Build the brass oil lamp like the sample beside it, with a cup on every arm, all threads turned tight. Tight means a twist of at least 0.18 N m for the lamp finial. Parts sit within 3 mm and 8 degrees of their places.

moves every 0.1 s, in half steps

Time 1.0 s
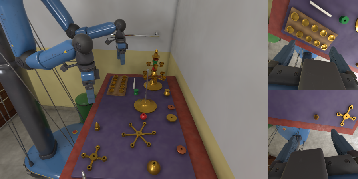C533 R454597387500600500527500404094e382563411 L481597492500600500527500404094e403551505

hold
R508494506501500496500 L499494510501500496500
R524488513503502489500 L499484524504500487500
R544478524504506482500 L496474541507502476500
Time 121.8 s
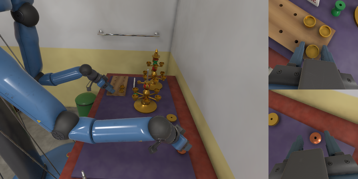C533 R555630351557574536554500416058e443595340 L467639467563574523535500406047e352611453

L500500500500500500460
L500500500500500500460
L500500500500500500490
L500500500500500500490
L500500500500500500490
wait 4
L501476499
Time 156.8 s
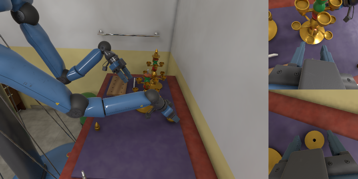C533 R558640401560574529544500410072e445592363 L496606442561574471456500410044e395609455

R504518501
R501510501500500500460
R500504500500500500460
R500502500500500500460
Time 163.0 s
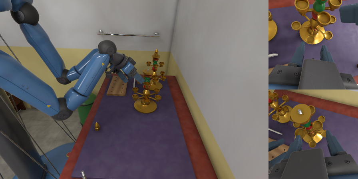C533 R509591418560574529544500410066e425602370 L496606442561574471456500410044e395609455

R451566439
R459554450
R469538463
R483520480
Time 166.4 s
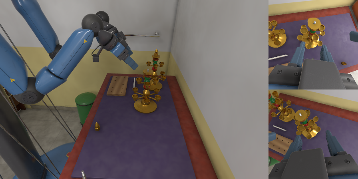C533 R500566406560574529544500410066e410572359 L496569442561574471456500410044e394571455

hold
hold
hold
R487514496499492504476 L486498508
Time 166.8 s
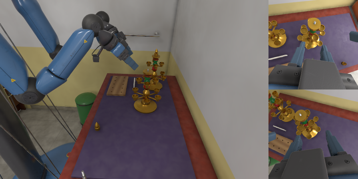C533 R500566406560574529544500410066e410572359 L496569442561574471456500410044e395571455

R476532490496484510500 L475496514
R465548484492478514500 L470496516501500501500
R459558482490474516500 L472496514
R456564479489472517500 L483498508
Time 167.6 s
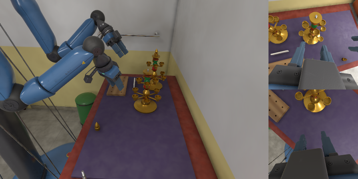C533 R482593398527590533577500436042e400575352 L489569446560574471456500410044e390572456

R453564476483470514500
R456564476482470513500
R456564476482470510500
R458564475482470510500
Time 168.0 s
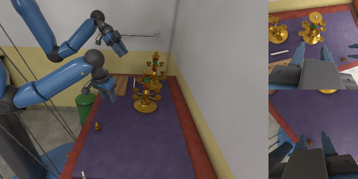C533 R472608392512596525590500456042e395575350 L489569446560574471456500410044e390572456

R456564473480470508500
R458562475480470508500
R458562475479470507500
R459562473479470504500
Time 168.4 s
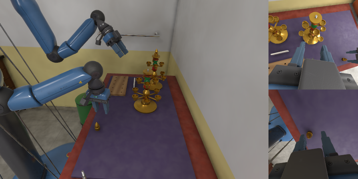C533 R464620387503599513597500475042e390575348 L489569446560574471456500410044e390572456

R460560475480472503500
R467550479484478501500
R476536484487482501500
R489518492 L500500500
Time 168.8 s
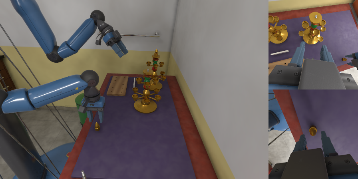C533 R456632382500600500600500494042e386575345 L489569446560574471456500410044e390572456

hold
hold
R500498500
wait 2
R500524500
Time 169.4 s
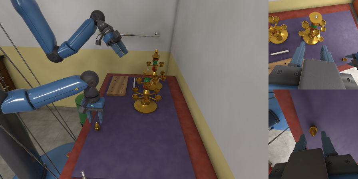C533 R456632382500600500600500494042e385575345 L489569446560574471456500410044e390572456

R499550501
R499556501
R500548500500498500500
R500530500
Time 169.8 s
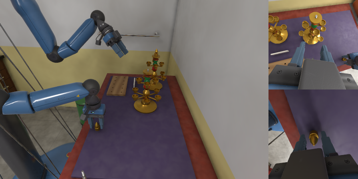C533 R456642382500600500600500494042e386575346 L489569446560574471456500410044e390572456

R500514500500500500460
R500504500500500500460
R500502500500500500460
hold
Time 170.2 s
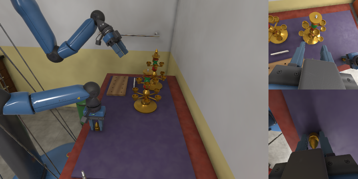C533 R456645382500600500600500494027e386575346 L489569446560574471456500410044e390572456

R500500500500500500473
hold
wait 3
R501478501
R506454503
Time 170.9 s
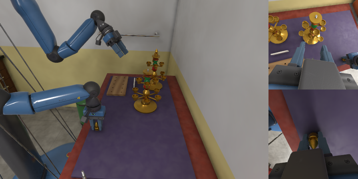C533 R456643382500600500600500494026e386575346 L489569446560574471456500410044e390572456

R521442507500496500500
R541438513500488500500
R559436520500478500500
R571438525500470500500
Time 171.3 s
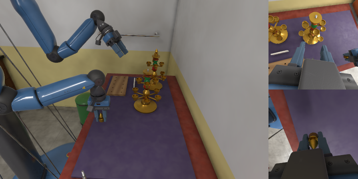C533 R462632384500600500600500501026e393575349 L489569446560574471456500410044e390572456

R578440527500466500500
R581440527500464500500
R579438528500464500500
R578438527499464499500
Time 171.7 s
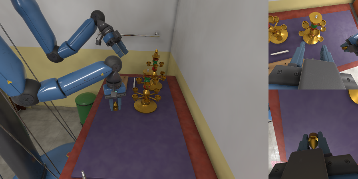C533 R482617391499600500595501531026e411572358 L490569446560574471456500410044e390572456

R578440527499464499500
R578440527500464500500
R578438527501466499500
R579440528501466499500
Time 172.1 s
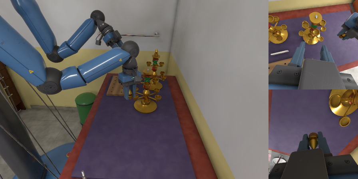C533 R499603397500600500583500555026e429564365 L489569446560574471456500410044e390572456

R579440528500464500500
R578438530500464500500
R574438537501464499500
R565440548500464497500
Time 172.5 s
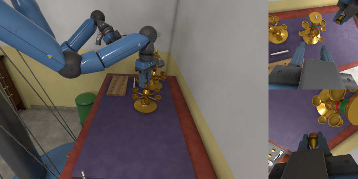C533 R517590404499600500565500576026e446551373 L489569446560574471456500410044e390572456

R549446561499466499500
R532452572500466500500
R510464581501464499500
R493476581501466499500
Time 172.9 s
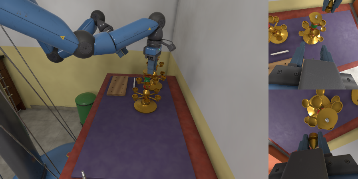C533 R525580420500600499542501591026e455536383 L490569446560575471456500410044e390572456

R483486565500472500500
R483492548501480499500
R490496524501490499500
hold
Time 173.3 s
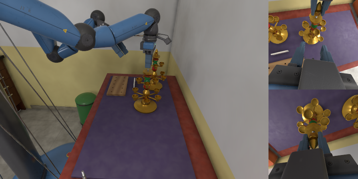C533 R522578431501600500527500596026e454533389 L489569446560574471456500410044e390572456

R499500499
hold
hold
R500506500
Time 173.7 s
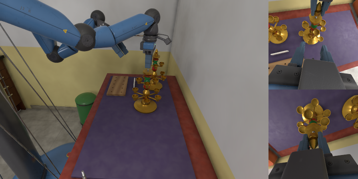C533 R522579430500600500527500596026e454533389 L490569446560575471456500410044e390572456

R497512500
R497516500
R500516500
R500516500
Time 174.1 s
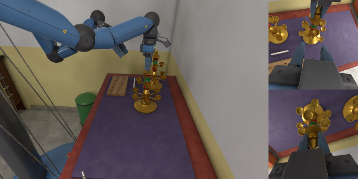C533 R521582431500600500527500596026e454533388 L489569446560574471456500410044e390572456

R500514500
R500508500
hold
hold
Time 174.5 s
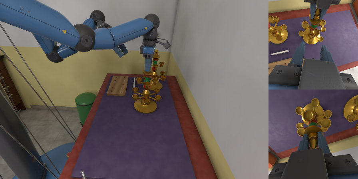C533 R521584430500600500527500596026e454533388 L489569446560574471456500410044e390572456

hold
R499502501500544500500
R499504501500588500500
R499504501501602501500
